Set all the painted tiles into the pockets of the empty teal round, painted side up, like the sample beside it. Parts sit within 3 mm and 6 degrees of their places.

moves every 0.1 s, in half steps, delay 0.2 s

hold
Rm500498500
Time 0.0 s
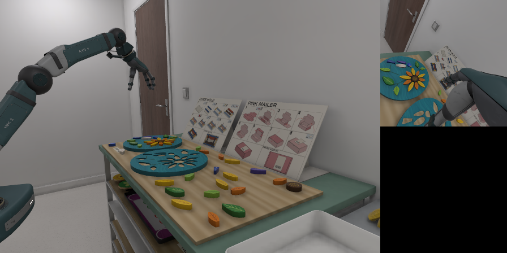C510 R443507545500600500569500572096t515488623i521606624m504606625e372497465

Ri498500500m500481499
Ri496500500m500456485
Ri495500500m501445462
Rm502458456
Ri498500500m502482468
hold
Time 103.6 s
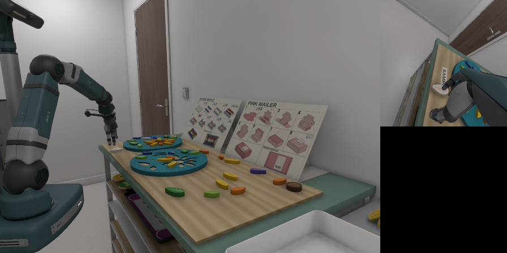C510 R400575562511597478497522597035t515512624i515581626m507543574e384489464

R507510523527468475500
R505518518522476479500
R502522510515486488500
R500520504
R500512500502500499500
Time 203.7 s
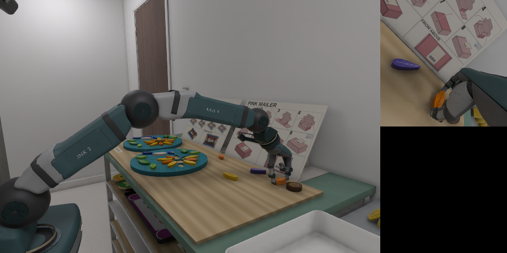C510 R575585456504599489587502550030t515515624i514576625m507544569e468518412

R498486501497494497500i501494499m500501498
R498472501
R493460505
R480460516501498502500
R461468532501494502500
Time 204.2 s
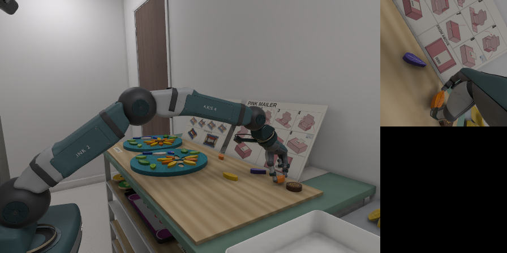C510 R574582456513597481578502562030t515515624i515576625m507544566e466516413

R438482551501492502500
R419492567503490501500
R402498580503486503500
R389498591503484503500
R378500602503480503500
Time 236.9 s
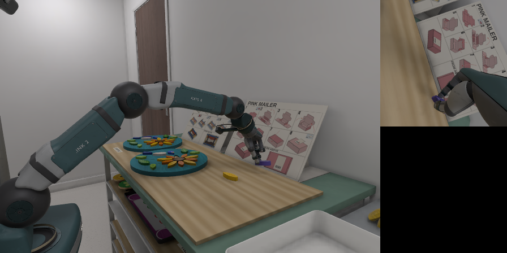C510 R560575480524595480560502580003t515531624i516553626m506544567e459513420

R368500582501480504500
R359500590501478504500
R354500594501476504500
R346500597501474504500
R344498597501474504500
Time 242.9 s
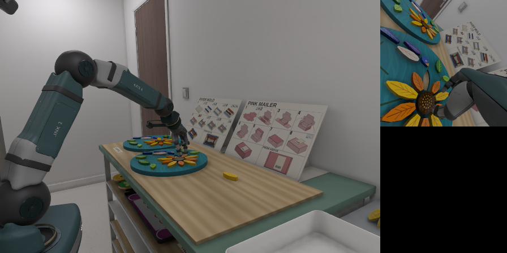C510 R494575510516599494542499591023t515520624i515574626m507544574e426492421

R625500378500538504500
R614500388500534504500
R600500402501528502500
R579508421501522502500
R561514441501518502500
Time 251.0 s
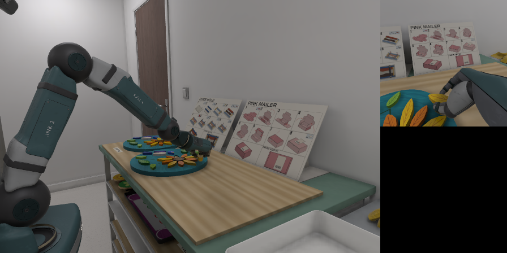C510 R503576505496571571600501504011t515527624i516562625m506544566e426489414

R423504580507482502500
R442508561504486500500
R465510537503492501500
R483510517
R494506507
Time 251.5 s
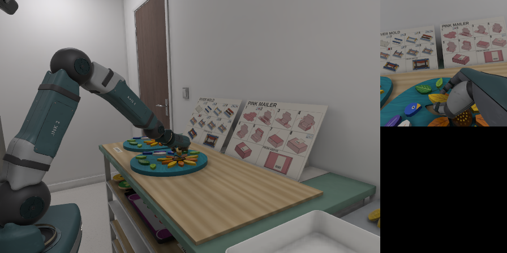C510 R485577524485568572598501519011t515527624i516562625m506544566e424491420

hold
hold
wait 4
R501500497
R503502497
R503506497
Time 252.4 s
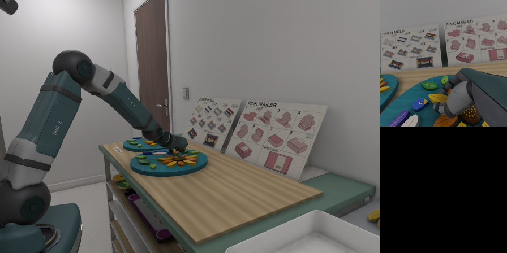C510 R483578527484568572598502520011t515527624i516562625m506544566e424492421

R503510497
R502512499499502503500
R502512499
R500510500500500500500
R500508500
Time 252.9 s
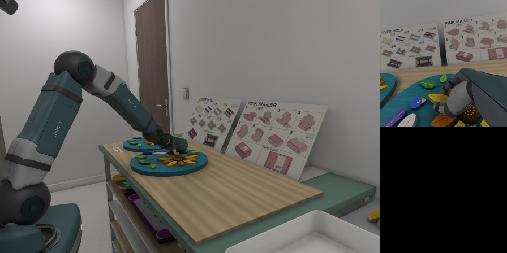C510 R483580526484568572598503520011t515527624i516562625m506544566e425492422

hold
hold
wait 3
R500498500
R500496500
hold
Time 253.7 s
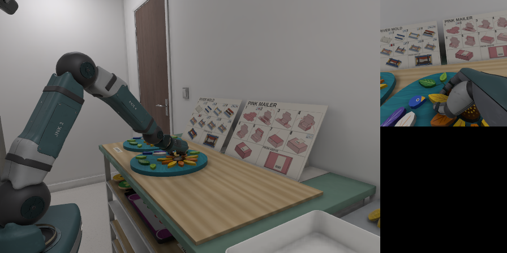C510 R483582526484568572598503520011t515527624i516562625m506544566e426493423

R499498498
hold
R502500499
R502502499
hold
hold
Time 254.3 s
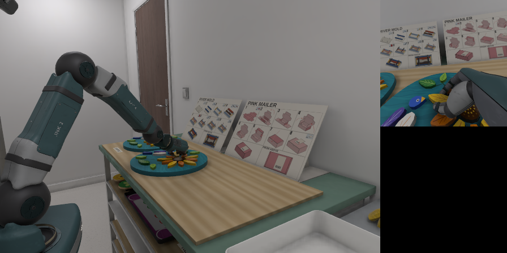C510 R483581526484568572598503520011t515527624i516562625m506544566e426493423

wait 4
Rt500503500i500498500
R500498500t500501500i500499500
Rt500498500i500502500
R500496500t500496500i500503500
R500488500
R500478500t500498500i500504500m500500501
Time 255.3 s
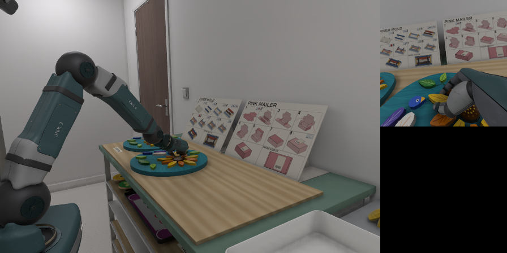C510 R483581526484568572598503520012t515526624i515563626m506544566e426493423

R499474498t500501500i500504500m500500504
R499478498t500501500m500500505
R500486500m500500505
Rm500499503
Rm500500502
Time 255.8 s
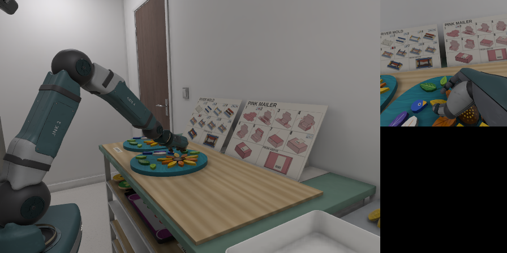C510 R483577526484568572598503520017t515524624i516569626m506543570e424491420

Rm500500502
Rm500501502
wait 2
R500490500t500489500i500511500
R500476500
R499456498
R499440498499498498500t500496500
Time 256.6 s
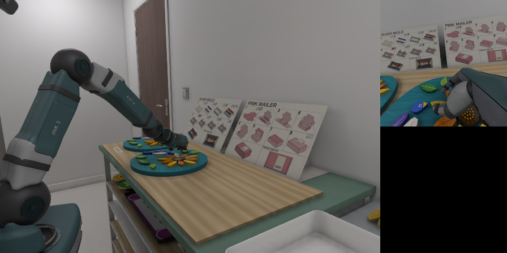C510 R483575526484568572598503520020t515523624i516572626m506544574e424491420

R496426495492494497500
R492422490481488494500
R483422479461474487500
R473424463444460481500
R467438453442450477500
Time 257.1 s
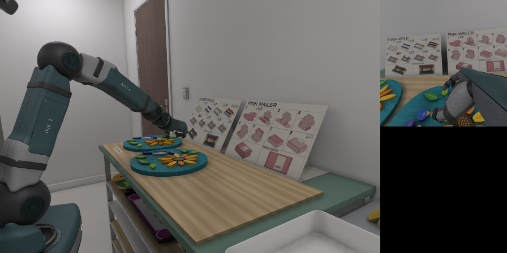C510 R482559525483573566597502523034t515513624i516580626m506544574e419487413

R464456450450448476500
R469478458465456481500
R477492472478470487500
R486500486489484493500
R494500496
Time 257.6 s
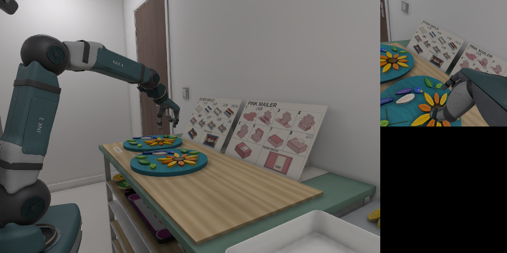C510 R475546511483596521580502559034t515513624i516580626m506544574e415485407

hold
R501500502500500500500
hold
hold
hold
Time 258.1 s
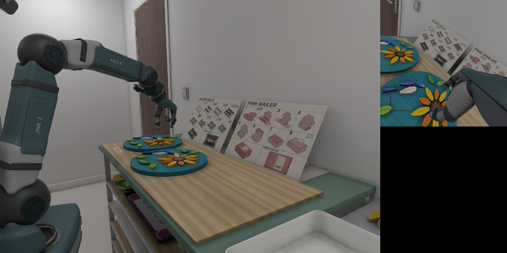C510 R473546509484598515576502565034t515513624i516580626m506544574e414484406

hold
hold
hold
hold
hold
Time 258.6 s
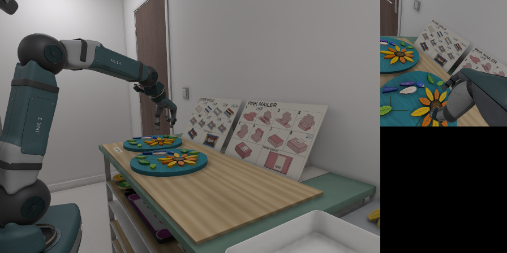C510 R473546509484598515576502565034t515513624i516580626m506544574e414484406

hold
hold
hold
hold
hold
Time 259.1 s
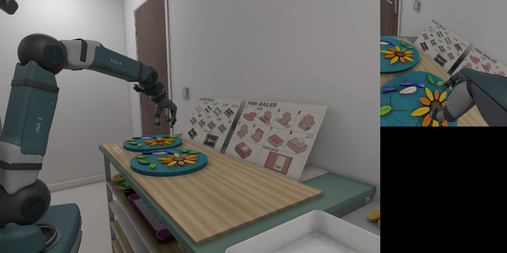C510 R473546509484598515576502565034t515513624i516580626m506544574e414484406

done
